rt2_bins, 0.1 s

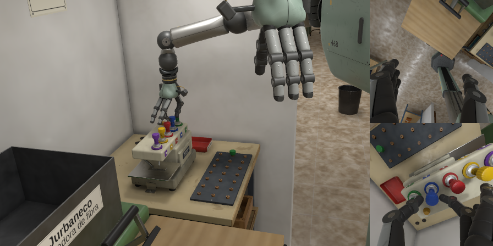R 533 -588 237, 1 1 -100, 78 63 1, 31, tips 0 -25 144, 23 97 134, 0 24 146, -23 93 136. L 442 300 624, 0 0 -100, 0 -100 0, 126, tips 0 76 145, 23 -74 147, 0 -74 147, -23 -74 147. Base. Camera 678 895 803, -12 -92 -37, -99 16 -7

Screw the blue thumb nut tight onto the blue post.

0 128 128 128 128 128 169 189 128 128 128 128 129 127 128 128 128 128 129 127 128 128 128 128 128 128 0 128 128 128 128 128 128 128 128 128 128 128 128 128 128 128
